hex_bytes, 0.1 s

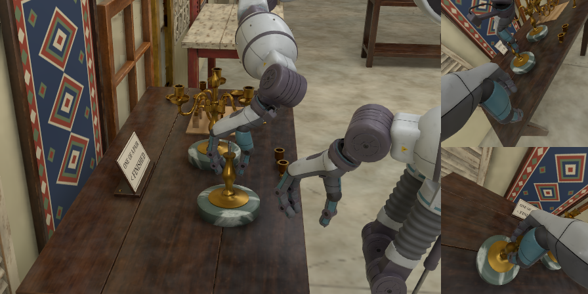R 28 616 1190, -1 100 1, -93 -1 36, 27, tips 21 33 153, 31 82 155, 5 78 155. L 193 610 973, 1 100 0, 81 0 -59, 50, tips 21 -23 153, 30 -93 155, 6 -94 154. Camera 741, 0 43 90, 100 -1 0

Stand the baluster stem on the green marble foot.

8008046EC800800800BB48007DD80080082480080083280180180080080080080094C800800800800800800800800800
